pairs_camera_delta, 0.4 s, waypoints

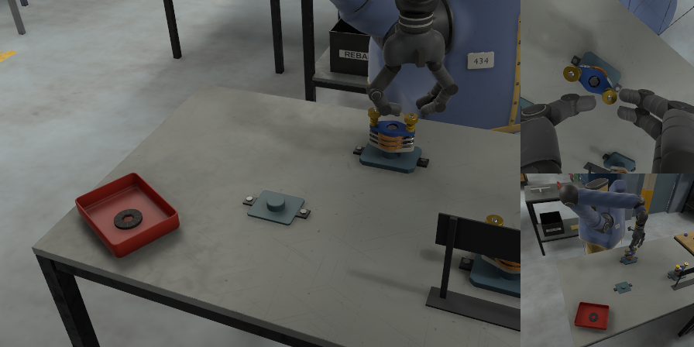R 292 -120 1220, 9 80 60, 99 -13 2, 33, tips 0 -28 158, 15 27 160, -15 27 160. Base. Camera 773, -8 -80 -59

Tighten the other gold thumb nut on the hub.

position x=-6 y=-64 z=-48 rotation rx=+0.1 ry=-0.1 rz=+0.1 grip=+45 thumb thumb_x=+0 thumb_y=-23 thumb_z=+18 index index_x=+0 index_y=+22 index_z=+17 middle middle_x=+0 middle_y=+23 middle_z=+18 | base forward=+0 left=+0 turn_left=+0.0
